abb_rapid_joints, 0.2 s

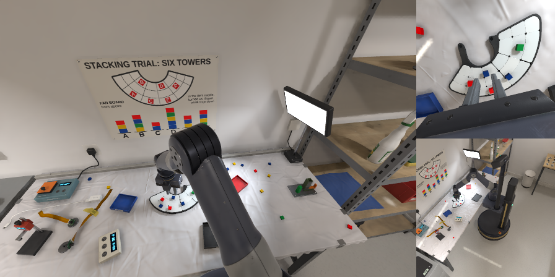R joints -29 53 76 0 50 45, 510 255 61, 1 0 -100, -26 -97 -1, 28. Torso joints 470. Base. Head -8 38. Camera 27 143 758, 78 -11 -62, -14 -99 0
MoveAbsJ [-29.5,52.6,76.3,0.1,50.5,44.5], vmax, fine, tool0;
g_MoveTo 27.7;
Set_torso [469.8];
Set_base [0.0,0.0,0.0];
Set_head [-7.9,37.9];

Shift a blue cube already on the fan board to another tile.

MoveAbsJ [-29.6,54.3,76.6,0.0,48.6,44.1], vmax, fine, tool0;
